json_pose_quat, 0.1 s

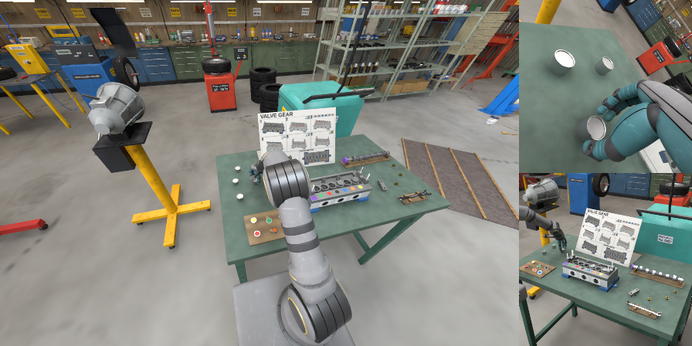R 603 11 31, -1 0 -100, 96 26 -1, 37, tips 12 15 104, 20 64 106, 6 64 105. Base. Camera 20 139 653, 69 -18 -70, -24 -97 0
{"arm": {"position": [0.603, 0.011, 0.031], "rotation": [0.004, -0.607, -0.795, 0.002], "gripper": 0.037, "thumb": [0.012, 0.015, 0.104], "index": [0.020, 0.064, 0.106], "middle": [0.006, 0.064, 0.105]}, "base": [0.000, 0.000, 0.000]}

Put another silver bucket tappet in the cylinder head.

{"arm": {"position": [0.603, 0.011, 0.025], "rotation": [0.003, -0.607, -0.795, 0.002], "gripper": 0.028, "thumb": [0.012, 0.018, 0.104], "index": [0.020, 0.058, 0.106], "middle": [0.006, 0.059, 0.105]}}
